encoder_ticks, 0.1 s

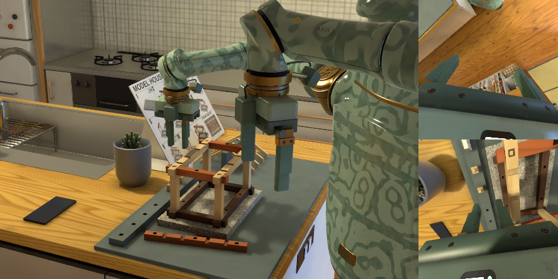R joints 58 95 -56 104 127 -109 -2, 332 -540 180, -3 -2 -100, -72 69 1, 31. L joints 136 29 -107 100 162 -109 101, 398 117 379, 0 0 -100, 0 100 0, 110. Torso joints 425. Base. Camera 771 872 732, -33 -88 -34, -94 35 1
2706,3132,1412,3229,3490,812,2027,31,3600,2380,833,3190,3895,805,3194,110,425,0,0,2048

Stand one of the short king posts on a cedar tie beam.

2674,3103,1366,3160,3412,938,1924,32,3601,2380,833,3190,3896,804,3194,110,425,0,0,2048
